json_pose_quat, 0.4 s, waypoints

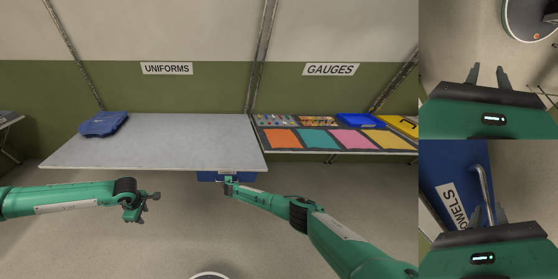R 709 -123 687, 70 -2 -71, -71 0 -70, 31. L 395 292 908, -1 0 -100, -100 2 1, 40. Base. Head 0 40. Camera 141 2 1561, 76 0 -65, 0 -100 0
{"right": {"position": [0.709, -0.123, 0.687], "rotation": [0.262, -0.651, 0.658, -0.274], "gripper": 0.031}, "left": {"position": [0.395, 0.292, 0.908], "rotation": [0.003, 0.700, -0.714, -0.004], "gripper": 0.040}, "base": [0.000, 0.000, 0.000], "head": [0.000, 0.697]}

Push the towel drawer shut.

{"right": {"position": [0.653, -0.123, 0.737], "rotation": [0.263, -0.650, 0.658, -0.275], "gripper": 0.046}, "left": {"position": [0.394, 0.291, 0.909], "rotation": [0.002, 0.700, -0.714, -0.004]}}
